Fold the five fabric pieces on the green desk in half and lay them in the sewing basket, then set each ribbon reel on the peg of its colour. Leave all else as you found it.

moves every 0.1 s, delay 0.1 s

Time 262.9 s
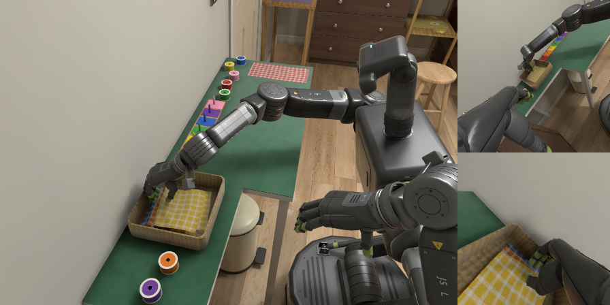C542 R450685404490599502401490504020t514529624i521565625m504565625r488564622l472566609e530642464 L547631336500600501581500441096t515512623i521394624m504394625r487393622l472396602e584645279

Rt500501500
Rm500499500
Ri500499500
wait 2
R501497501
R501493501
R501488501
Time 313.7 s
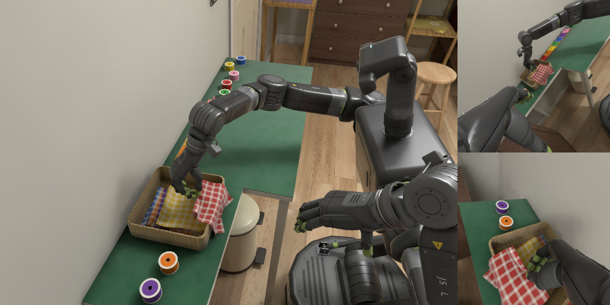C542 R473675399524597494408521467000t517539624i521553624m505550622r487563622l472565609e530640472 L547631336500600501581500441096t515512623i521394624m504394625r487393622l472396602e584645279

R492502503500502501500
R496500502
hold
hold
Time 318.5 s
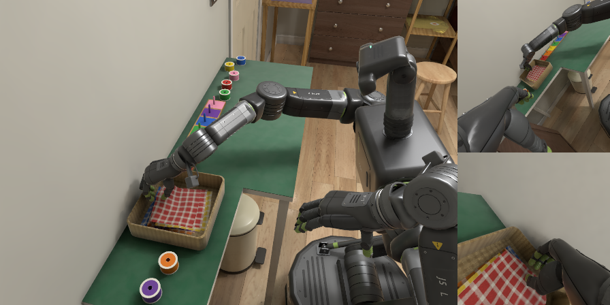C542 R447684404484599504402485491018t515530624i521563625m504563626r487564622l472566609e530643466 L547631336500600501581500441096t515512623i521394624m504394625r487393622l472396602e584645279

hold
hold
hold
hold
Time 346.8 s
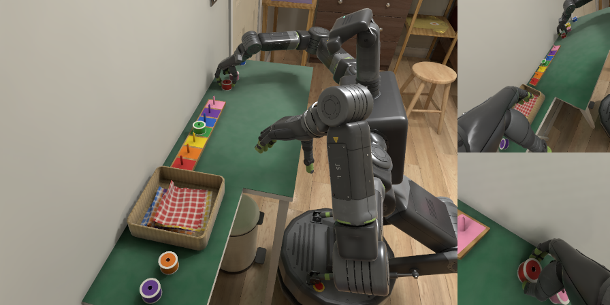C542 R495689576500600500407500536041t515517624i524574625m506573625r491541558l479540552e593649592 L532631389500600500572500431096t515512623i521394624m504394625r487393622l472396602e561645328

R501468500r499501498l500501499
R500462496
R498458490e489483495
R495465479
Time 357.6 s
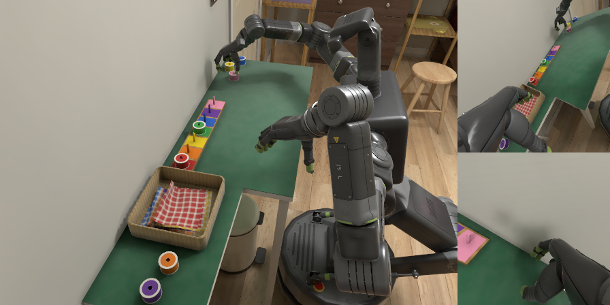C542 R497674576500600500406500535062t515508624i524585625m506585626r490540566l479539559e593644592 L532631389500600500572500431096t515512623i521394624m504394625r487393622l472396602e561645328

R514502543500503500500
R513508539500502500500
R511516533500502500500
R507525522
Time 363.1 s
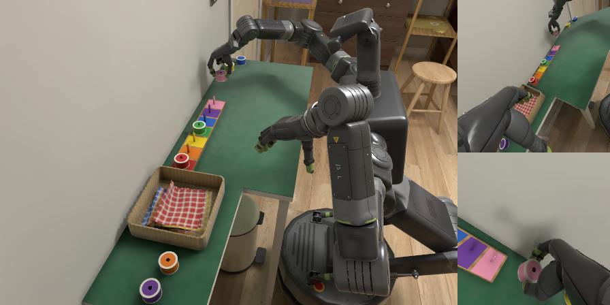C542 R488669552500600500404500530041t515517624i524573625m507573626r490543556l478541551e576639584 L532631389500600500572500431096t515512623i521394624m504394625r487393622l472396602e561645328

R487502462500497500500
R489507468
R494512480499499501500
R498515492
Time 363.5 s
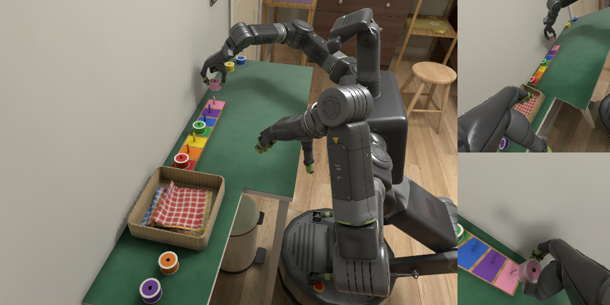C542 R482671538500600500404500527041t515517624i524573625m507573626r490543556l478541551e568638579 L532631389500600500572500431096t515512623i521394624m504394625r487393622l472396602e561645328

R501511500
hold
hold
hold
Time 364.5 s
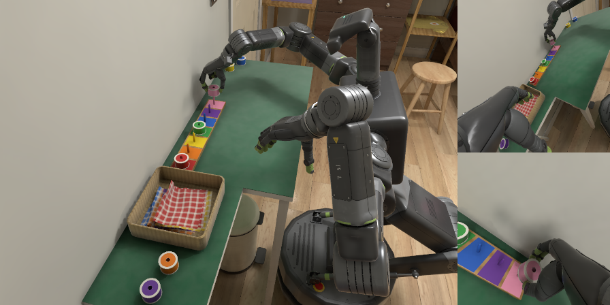C542 R482675537500600500404500526041t515517624i524573625m507573626r490543556l478541551e568640580 L532631389500600501572500431096t515512623i521394624m504394625r487393622l472396602e561645328

R501501500
R501502499
R501505499
R501505500
R501507501
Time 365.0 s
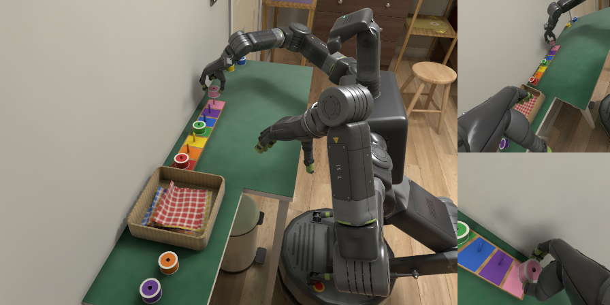C542 R482677537500600499404500526041t515517624i524573625m507573626r490543556l478541551e568641580 L532631389500600501572500431096t515512623i521394624m504394625r487393622l472396602e561645328

R501507501
R501509500
R501511500
R501512500
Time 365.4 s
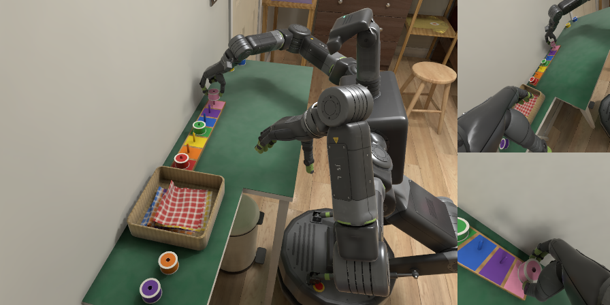C542 R482680537500600500404500526041t515517624i524573625m507573626r490543556l478541551e568642580 L532631389500600501572500431096t515512623i521394624m504394625r487393622l472396602e561645328

R502511501
R502511501
R501511501
R501508500
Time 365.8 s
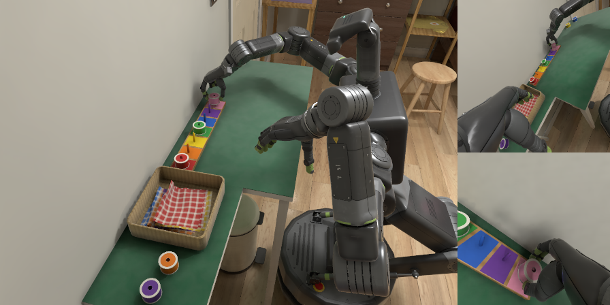C542 R482685537500600499404500526041t515517624i524573625m507573626r490543556l478541551e568645581 L532631389500600501572500431096t515512623i521394624m504394625r487393622l472396602e561645328

R501504500
R501501500
hold
hold
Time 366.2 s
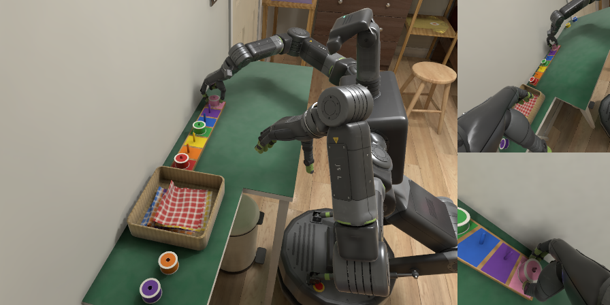C542 R482687537500600500404500526041t515517624i524573625m507573626r490543556l478541551e568645581 L532631389500600501572500431096t515512623i521394624m504394625r487393622l472396602e561645328

Rt500509499i500496500m499495499
Rt500503500i500499500m500498500
Rt500499500i500501500m500501500
Rt500499500
Rt500498500i500502500m500502500
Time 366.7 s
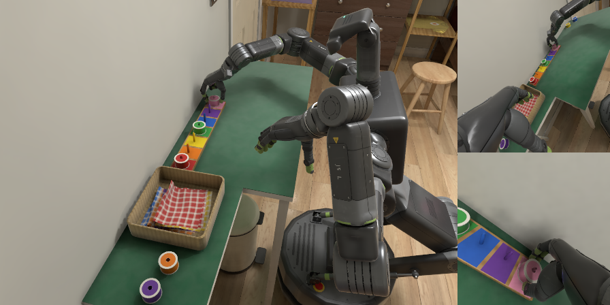C542 R482687537500600500404500526044t515516624i524574625m506575626r490543556l478541551e568645581 L532631389500600500572500431096t515512623i521394624m504394625r487393622l472396602e561645328

Rt500498500i500503500m500502500
Rt500495500i500507500m500507500r500499501l500499501
Rt500494500i500508500m500509500r500500503l501498503
Rt500496500r500498505l501498505
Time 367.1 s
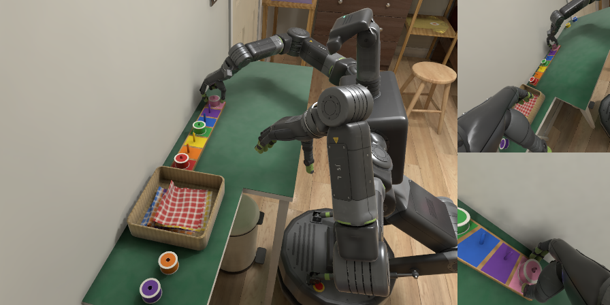C542 R482687537500600500404500526055t515511624i524581625m507581626r490542557l478540552e568645581 L532631389500600501572500431096t515512623i521394624m504394625r487393622l472396602e561645328

Rm500503499r500499503
Rr500497504
Rr500498504l500500502
hold
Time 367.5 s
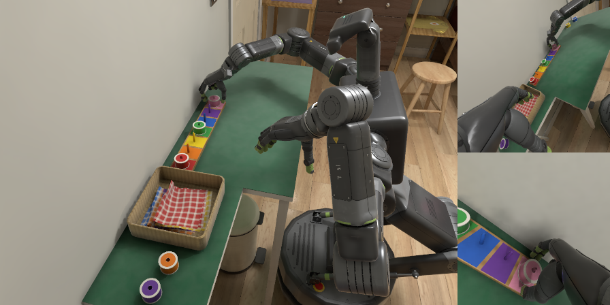C542 R482687537500600500404500526060t515509624i524584625m507584625r490540562l479539556e568645581 L532631389500600501572500431096t515512623i521394624m504394625r487393622l472396602e561645328

Rr500500502l500500502
Rr500501502
Rl500500502
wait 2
R501492501t500499500i500502500m500501500e500493499
R502483501
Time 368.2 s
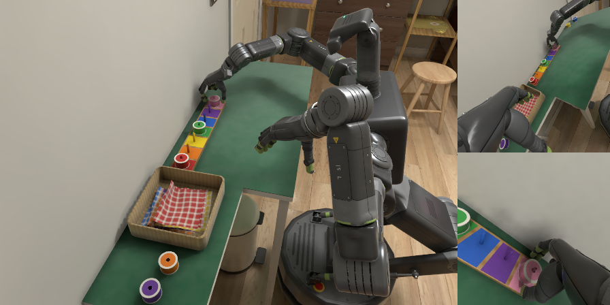C542 R482687537500600500404500526060t515509624i524584625m507584625r490540566l478539560e568645581 L532631389500600500572500431096t515512623i521394624m504394625r487393622l472396602e561645328

R502472501
R503468503
R506469514501501500500
R510475526501503500500
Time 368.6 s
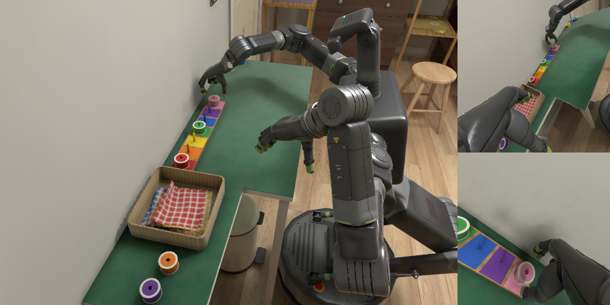C542 R483676538500600500404500526062t515508624i524585625m507585625r490540566l478539560e569640581 L532631389500600501572500431096t515512623i521394624m504394625r487393622l472396602e561645328

R513485537500504500500
R514494541499505500500
R514500543500505500500e526503514
R514501543500505500500e525501512
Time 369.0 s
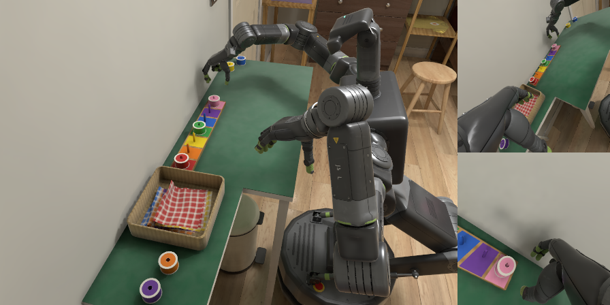C542 R487672550500600500405500531062t515508624i524585625m507585625r490540566l478539560e576640585 L532631389500600501572500431096t515512623i521394624m504394625r487393622l472396602e561645328

R514500542500505500500
R514501543500505500500
R514501542500505500500
R514501543500505500500
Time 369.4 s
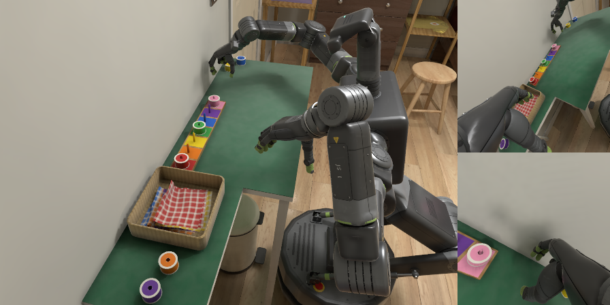C542 R492672569500600500408500538062t515508624i524585625m507585625r490540566l478539560e588642590 L532631389500600501572500431096t515512623i521394624m504394625r487393622l472396602e561645328

R514500542500505500500
R514500543501505500500
R514500542501505500500
R514500541500505500500
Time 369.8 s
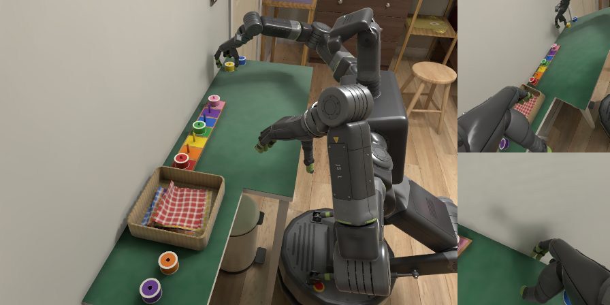C542 R497673586500600500410500544062t515508624i524585625m507585625r490540566l478539560e595645593 L532631389500600500572500431096t515512623i521394624m504394625r487393622l472396602e561645328

R514500542500505500500e514500503
R514500542500505500500
R514500542500505500500
R514502542500505500500
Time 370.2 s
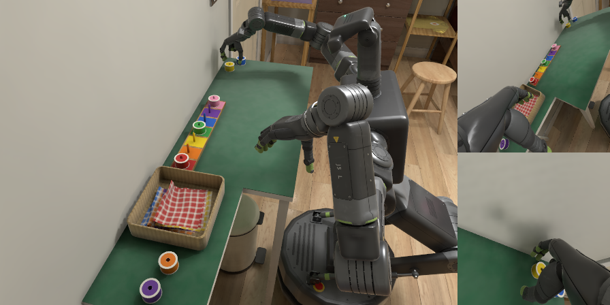C542 R502673601500600500413500550062t515508624i524585625m507585625r490540566l478539560e600645593 L532630389500600500572500431096t515512623i521394624m504394625r487393622l472396602e562645328

R513500541501505500500
R514500542501505500500
R515500542501506500500
R514502541500506501500
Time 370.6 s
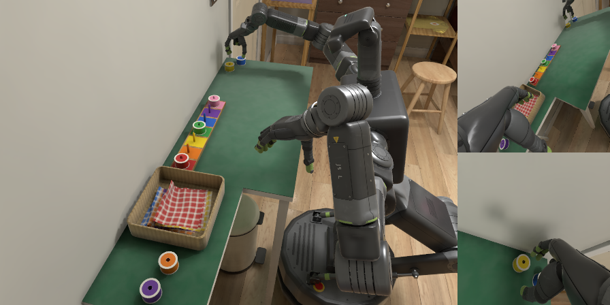C542 R508674620500600500417501556062t515508624i524585625m507585625r490540566l478539560e603647594 L532631389500600500572500431096t515512623i521394624m504394625r487393622l472396602e562645328

R513508538500505501500
R511516533500504500500
R508525521
R504530509501501500500
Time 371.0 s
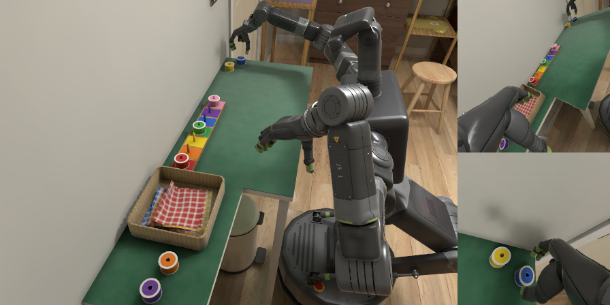C542 R512679634500600499421501561062t515508624i524585625m507585625r490540566l478539560e604648594 L532631389500600500572500431096t515512623i521394624m504394625r487393622l472396602e562645328

R502528502
R501521499e505502501
R500513499
R501507499
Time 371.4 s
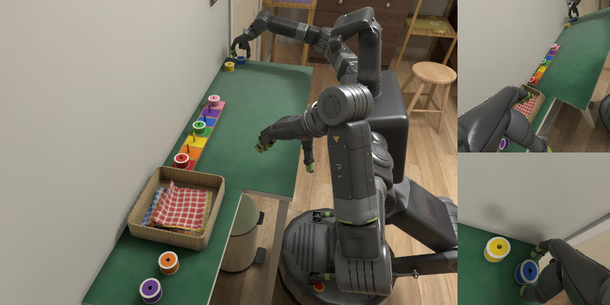C542 R513690635500600500421500562062t515508624i524585625m507585625r490540566l478539560e606650595 L532631389500600500572500431096t515512623i521394624m504394625r487393622l472396602e561645328

hold
hold
hold
hold
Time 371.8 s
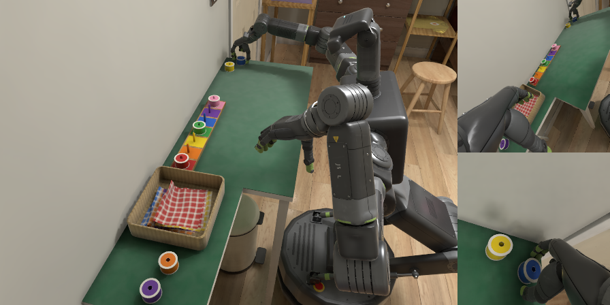C542 R513691635500600500421500562062t515508624i524585625m507585625r490540566l478539560e606650595 L532631389500600500572500431096t515512623i521394624m504394625r487393622l472396602e561645328

hold
hold
R500498499
R500498498
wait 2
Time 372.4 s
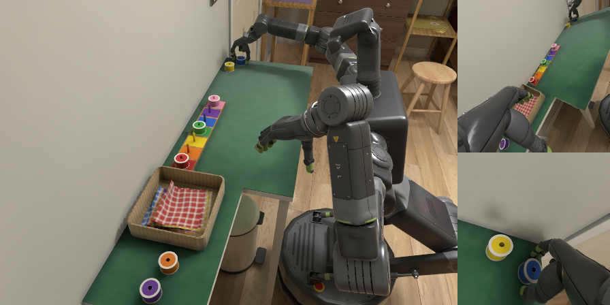C542 R512691635500600500421500562062t515508624i524585625m507585625r490540566l478539560e606650595 L532631389500600500572500431096t515512623i521394624m504394625r487393622l472396602e561645328

hold
Rt500506500i500495500m500495500
hold
Ri500495500m500495500
Rt500504500i500495500m500495500
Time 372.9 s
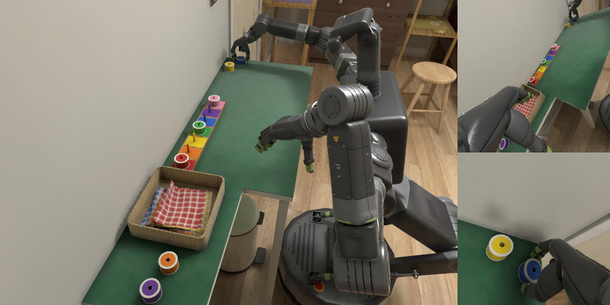C542 R512691635500600500421500562052t515513624i524580625m507580625r490540566l478539560e606650595 L532631389500600500572500431096t515512623i521394624m504394625r487393622l472396602e561645328

Rt500504500i500495500m500495500
Rt500504500i500495500m500495500
Rt500504500i500495500m500495500
Rt500499500i500495500m500501500
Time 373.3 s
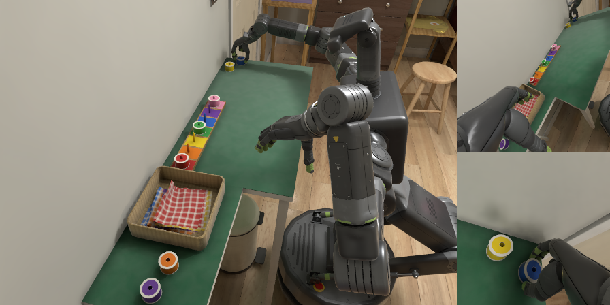C542 R512691635500600500421500562043t515516624i524574626m506575625r490540566l478539560e606650595 L532631389500600500572500431096t515512623i521394624m504394625r487393622l472396602e561645328

Rt500503500i499499500m500499500
Rt500508499i499498499m500498499r500500498l501500498
Rt501513498i499496499m500495499r500500497
Rr500500497l501501497
Rt501512498i499494499m500494499r500500497
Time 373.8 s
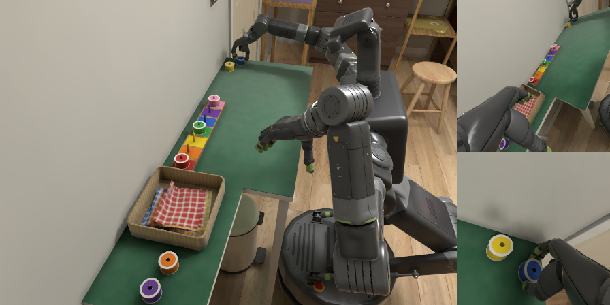C542 R512691635500600500421500562042t515518624i524574625m506575625r490540564l479539558e606650595 L532631389500600500572500431096t515512623i521394624m504394625r487393622l472396602e561645328

Ri499493499r500500497l501500498
Rr500500497l500500498
Rr500500497l500500498
hold
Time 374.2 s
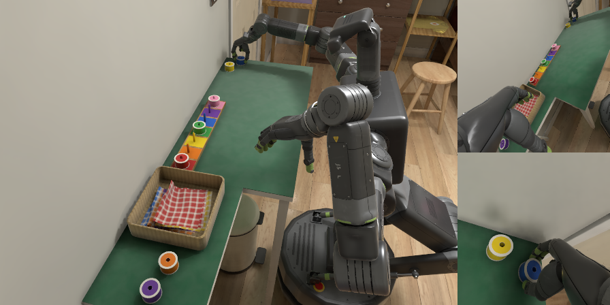C542 R512691635500600500421500562041t515518624i524574625m506575625r490540561l479540555e606650595 L532631389500600500572500431096t515512623i521394624m504394625r487393622l472396602e561645328

R501497499r500501497l500501498
R501490499
R501481499
R501471499t500511498i500494499r499501499l500501498
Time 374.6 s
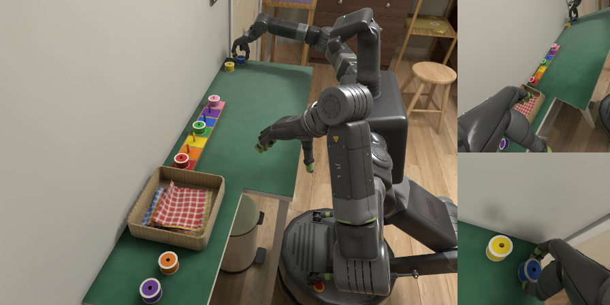C542 R512689635500600500421500562041t515518624i524574625m506575625r490541557l479541553e606650595 L532631389500600500572500431096t515512623i521394624m504394625r487393622l472396602e561645328

R500464498
R499459493
R496460485r500501499
R493471473500498500500
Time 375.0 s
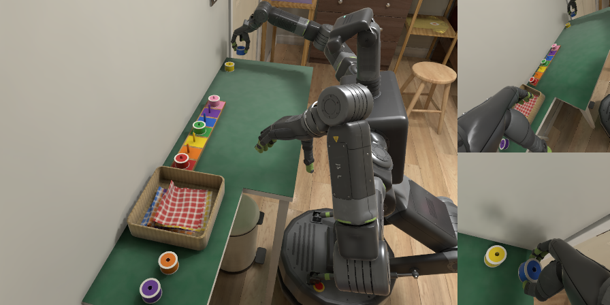C542 R512675633500600500421500562041t515518624i524574625m507575625r490542557l478542551e604647594 L532631389500600500572500431096t515512623i521394624m504394625r487393622l472396602e561645328

R489483461500496500500
R487494455500495500500e497496500
R486497453500495500500e496495499
R487498454500495500500
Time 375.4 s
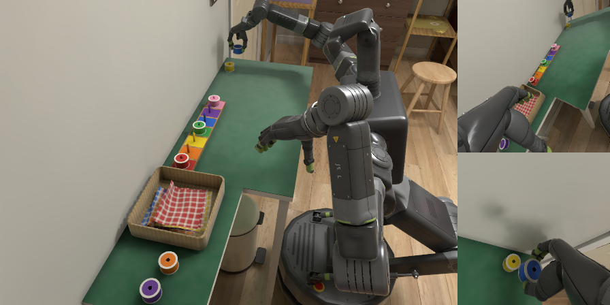C542 R507670616500600500418500557041t515518624i524574625m507575625r490542556l478542551e602645594 L532631389500600500572500431096t515512623i521394624m504394625r487393622l472396602e560645328

R487498454500496500500
R488499454499496500500
R487499454499496500500
R487498454499496500500
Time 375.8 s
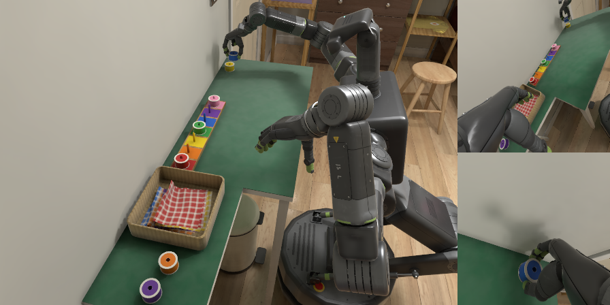C542 R501669598500600500415500552041t515518624i524574625m507575625r490542556l478542551e598644593 L532631389500600500572500431096t515512623i521394624m504394625r487393622l472396602e561645328

R487498454500496500500
R487498454500495500500e483494495
R487499454500495500500e482492494
R487498455500496500500
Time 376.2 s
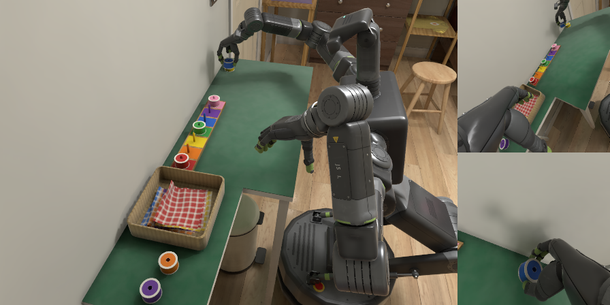C542 R496669580500600500412500547041t515518624i524574625m507575625r490542556l478542551e591642591 L532631389500600500572500431096t515512623i521394624m504394625r487393622l472396602e561645328

R487499455500496500500
R487498454499496500500
R487498454499496500500
R487498455500496500500e474492487
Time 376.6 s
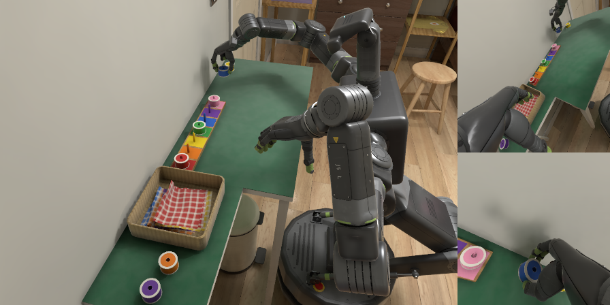C542 R491669562500600500409500542041t515518624i524574625m507575625r490542556l478542551e581640587 L532631389500600500572500431096t515512623i521394624m504394625r487393622l472396602e561645328

R487499454500496500500t502511498i499494499m499493498r500501500e473491485
R487498454500496500500
R487498455499496500500
R487498455500496501500
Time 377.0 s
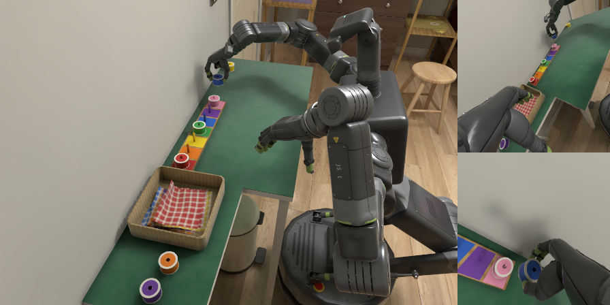C542 R485669544500600500407500537041t516518624i524574625m506574625r490543556l478542551e571637581 L532631389500600500572500431096t515512623i521394624m504394625r487393622l472396602e561645328

R487499455500495500500
R488499455500495500500e473492477
R487499455499496500500t500511499m500495499
R488498456500496501500
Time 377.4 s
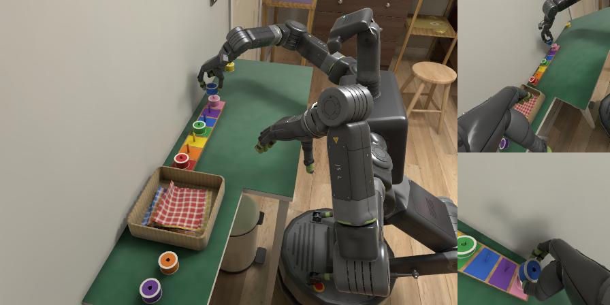C542 R480669526500600500405500532041t516518624i524574625m506574625r490543556l478542551e560635572 L532631389500600500572500431096t515512623i521394624m504394625r487393622l472396602e561645328

R488499456500496501500
R489502459500496501500
R490506465499497500500
R494512479e488503486
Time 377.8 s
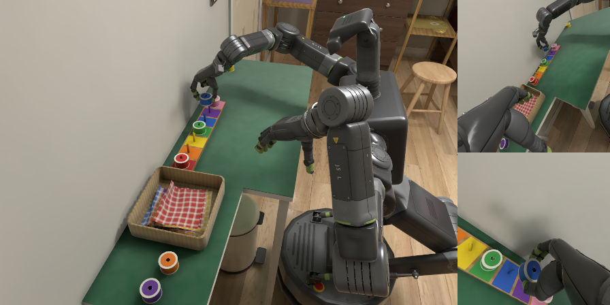C542 R475670509500600500404500527041t516518624i524574625m506574625r490543556l478542551e551635562 L532631388500600501572500431096t515512623i521394624m504394625r487393622l472396602e561645328

R498516491t499512498e495504495
R501512500
hold
hold
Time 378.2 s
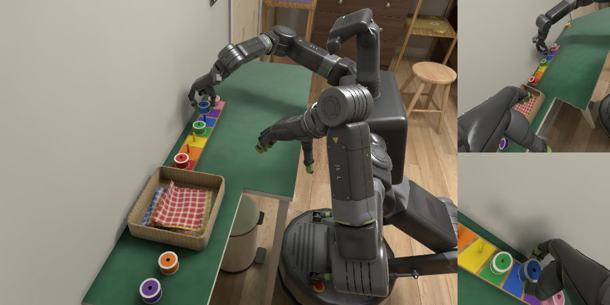C542 R474675507500600500404500526041t515518624i524574625m506574625r490543556l478542551e550636561 L532631389500600500572500431096t515512623i521394624m504394625r487393622l472396602e561645328

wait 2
L501499501
hold
R502499502
hold
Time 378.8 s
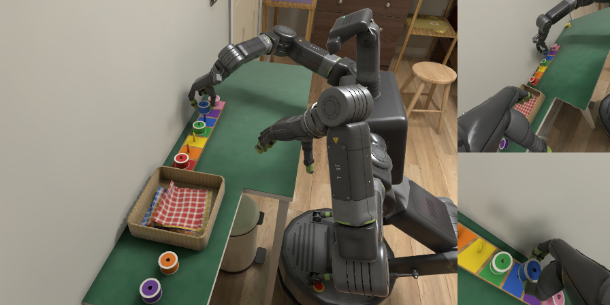C542 R474675507500600500404500526041t514518624i524574625m506574625r490543556l478542551e550636561 L532631389500600501572500431096t515512623i521394624m504394625r487393622l472396602e561645328

hold
hold
R501501500
R500502500
R501504500
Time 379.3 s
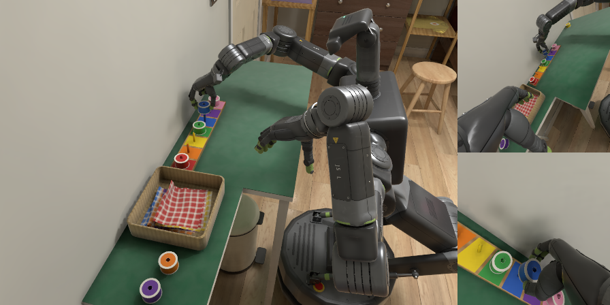C542 R474675507500600500404500526041t514518624i524574625m506574625r490543556l478542551e550636561 L532631389500600501572500431096t515512623i521394624m504394625r487393622l472396602e561645328

R501505501
R501507501
R501508501
R501510500
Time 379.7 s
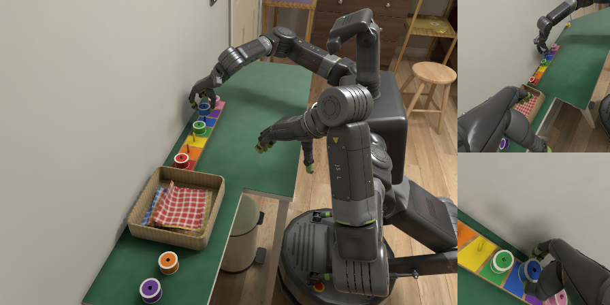C542 R474678507500600500404500526041t514518624i524574625m506574625r490543556l478542551e550638562 L532631389500600501572500431096t515512623i521394624m504394625r487393622l472396602e561645328

R501511500
R501511501t502511498i499494499m501494498
R501511501
R501511501
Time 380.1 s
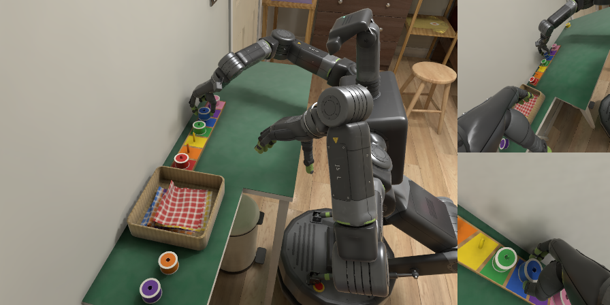C542 R474682507500600500404500526041t515518624i524574625m506574625r490543556l478542551e549640562 L532631389500600501572500431096t515512623i521394624m504394625r487393622l472396602e561645328

R502511501
R502508501
R501505501
hold
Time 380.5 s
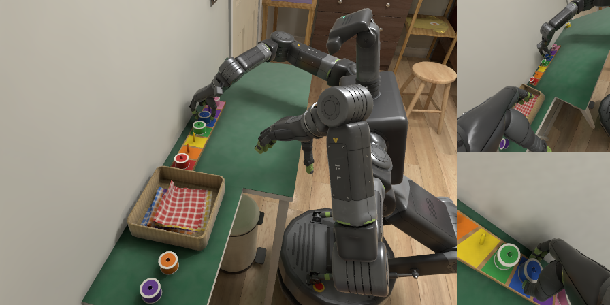C542 R474687507500600500404500526041t516518624i524574625m507574625r490543556l478542551e549642562 L532631389500600501572500431096t515512623i521394624m504394625r487393622l472396602e561645328

hold
R501499500
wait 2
Rt500506500i499497500m500497500
Rt499500500i500499500m500499500
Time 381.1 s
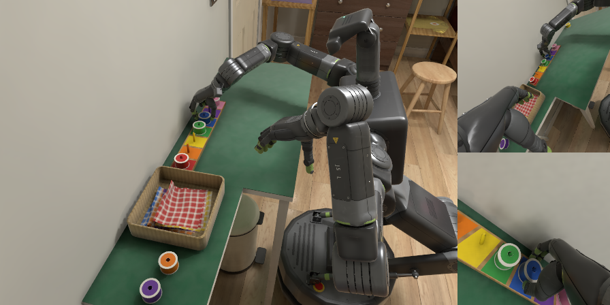C542 R474687507500600500404500526042t516517624i524574625m507574625r490543556l478542551e549642562 L532631389500600501572500431096t515512623i521394624m504394625r487393622l472396602e561645328

Rt500499500i500501500m500501500
Rt500499500i500502500m500502500
Rt500499500i500503500m500503500
Rt500498500i500503500m500503500
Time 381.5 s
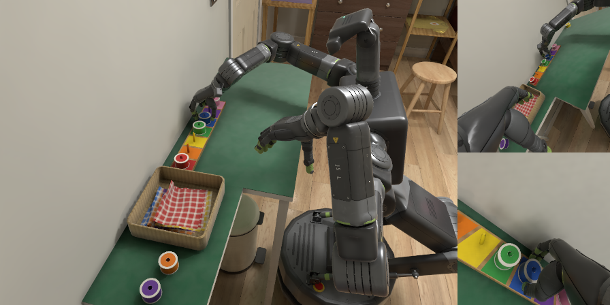C542 R474687507500600500404500526046t515515624i524576625m507577625r490543556l478542551e549642562 L532631389500600501572500431096t515512623i521394624m504394625r487393622l472396602e561645328

Rt500494500i500507500m500506500r500498503l500499503
Rt500495500m500506500r500499503
Rt500497500r500498506l501498506
Rr500500504
